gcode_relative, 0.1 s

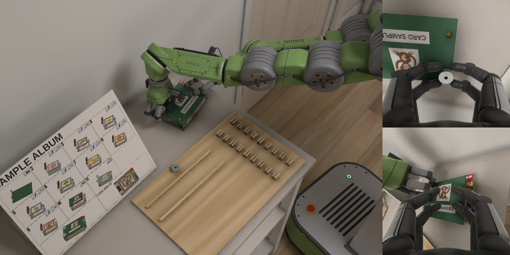R 576 424 72, 44 72 -54, 41 -69 -60, 22, tips 18 -19 147, 18 19 146, -18 19 147, -18 -19 146. L 582 551 37, 0 0 -100, -37 93 0, 17, tips 19 16 131, 18 -16 131, -18 -16 131, -18 16 131. Base. Camera -231 1064 1236, 47 -37 -80, -63 -78 -1

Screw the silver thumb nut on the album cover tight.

T1 G91 G1 X0.0 Y0.0 Z0.0 A0.0 B0.0 C0.0 S21.8
T2 G91 G1 X-0.1 Y0.5 Z-0.8 A0.0 B0.1 C11.1 S16.8
